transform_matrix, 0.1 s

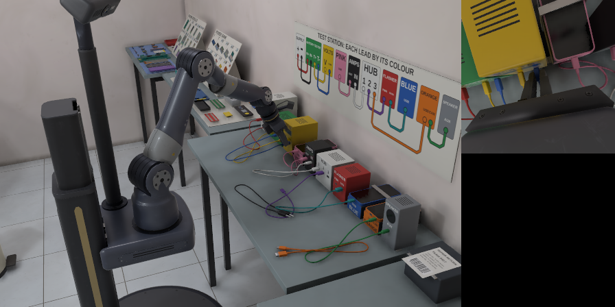R 609 202 858, 44 1 -90, 2 -100 0, 10. Base. Camera -89 -1303 1638, 27 85 -45, 95 -32 -4
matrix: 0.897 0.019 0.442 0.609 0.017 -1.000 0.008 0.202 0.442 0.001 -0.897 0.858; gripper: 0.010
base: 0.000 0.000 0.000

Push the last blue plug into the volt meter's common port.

matrix: 0.896 0.021 0.443 0.607 0.018 -1.000 0.010 0.202 0.443 -0.001 -0.896 0.859; gripper: 0.000
